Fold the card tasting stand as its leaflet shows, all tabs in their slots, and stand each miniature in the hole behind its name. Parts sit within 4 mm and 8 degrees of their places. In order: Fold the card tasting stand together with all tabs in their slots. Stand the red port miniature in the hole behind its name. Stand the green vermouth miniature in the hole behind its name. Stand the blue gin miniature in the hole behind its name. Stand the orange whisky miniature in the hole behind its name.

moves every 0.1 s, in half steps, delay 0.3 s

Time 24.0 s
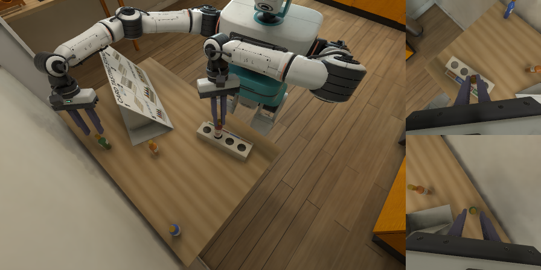C560 R398651341503597475401500488040e434593422 L517644347507594467402500478017e576574331

R500530493500500500460 L502528499e497506499
R501518497 L500540500
L500548500
L501544502
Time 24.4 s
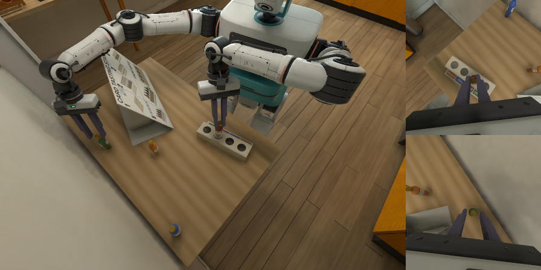C560 R398658339503597475401501489040e434596421 L517648347508594467402500478017e576575331

L500532500
L498516501
hold
hold
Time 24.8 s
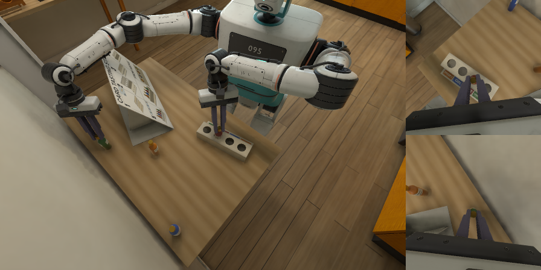C560 R398659339503597475401500489017e434597421 L517657347507594467402500478017e574579330

hold
L500500500498500501523
hold
hold
hold
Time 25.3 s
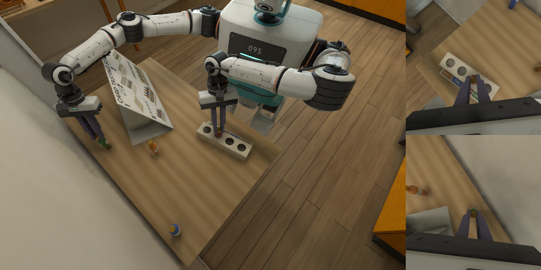C560 R398659339503597475401500489017e434597421 L517658347507594467402500478017e574580330

hold
hold
R500494500 L501494502
R500482500 L500484504
R500460500 L496464505500502500500
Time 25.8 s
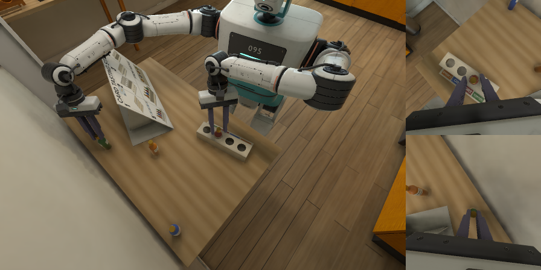C560 R398659339503597475401500489017e434597421 L517658347507594467402500478040e574580330

R500436500 L489442504500504500500
R503416498 L480444477497510502500
R512402493500498500500 L468468433493518504500
R530406485 L461490402490524503500e521504485
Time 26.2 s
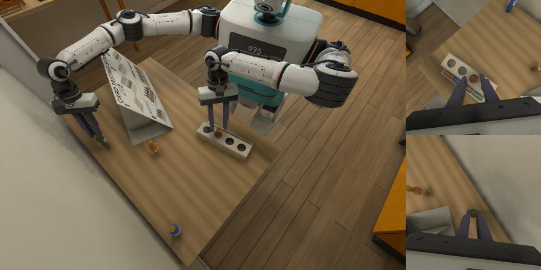C560 R398648339503597475401500489017e435593420 L515648348506594466402499481040e574576331

R555420472500496500500 L459500394490526503500e521506485
R575444463 L458500393489526504500
R589472457500496500500 L458500393489526504500
R594490454500496500500e511482491 L458500393489526504500
